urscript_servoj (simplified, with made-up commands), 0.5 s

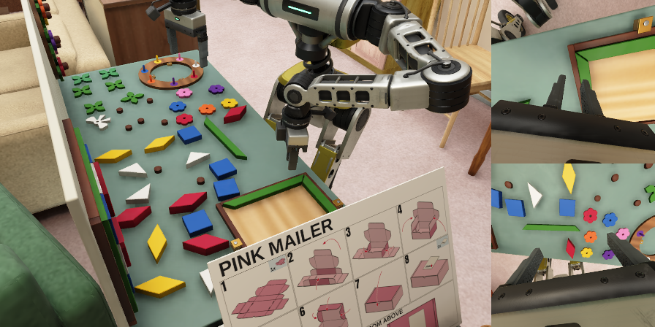R joints 101 50 -81 119 -75 102 -109, 360 -180 251, 0 0 -100, 0 -100 0, 110. L joints 91 51 -107 124 -98 76 28, 347 179 74, 0 -1 -100, 71 70 -1, 27. Torso joints 401. Base. Camera 1001 610 731, -56 -51 -65, -67 74 0
right: servoj([1.7627, 0.8810, -1.4111, 2.0840, -1.3085, 1.7751, -1.9011])
right: rq_move(0)
left: servoj([1.5935, 0.8979, -1.8683, 2.1715, -1.7184, 1.3247, 0.4933])
left: rq_move(194)
set_torso([0.401])
set_base([0.000, 0.000, 0.0000])

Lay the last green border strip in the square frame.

right: servoj([1.7599, 0.8819, -1.4130, 2.0857, -1.3119, 1.7723, -1.9011])
left: servoj([1.6048, 0.8828, -1.8802, 2.2926, -1.7417, 1.3423, 0.1726])
left: rq_move(182)
set_torso([0.402])
set_base([0.000, 0.000, -0.0001])
